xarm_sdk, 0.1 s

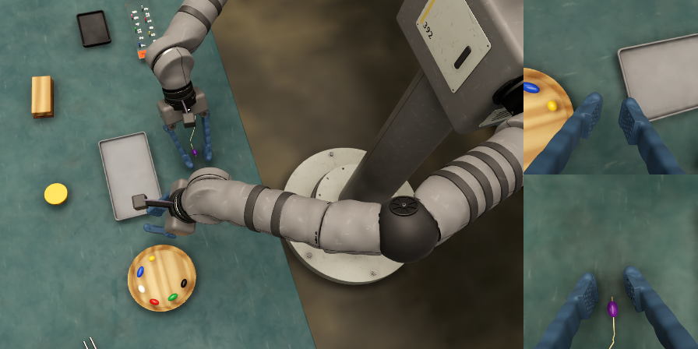R 596 -39 21, -7 53 -85, 99 14 0, 28. L 730 92 68, 39 -25 -88, -42 -90 7, 19. Camera 752 478 1203, -22 -34 -92, -94 33 10
right.set_servo_cartesian([596.0, -38.8, 20.5, 180.0, -32.1, 98.0])
right.set_gripper_position(192)
left.set_servo_cartesian([730.0, 92.5, 68.1, 175.5, -27.5, -22.9])
left.set_gripper_position(134)

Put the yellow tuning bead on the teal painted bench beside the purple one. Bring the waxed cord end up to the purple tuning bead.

right.set_servo_cartesian([595.9, -39.0, 20.4, 180.0, -32.1, 98.0])
left.set_servo_cartesian([741.0, 114.4, 62.1, 177.2, -27.3, -11.2])
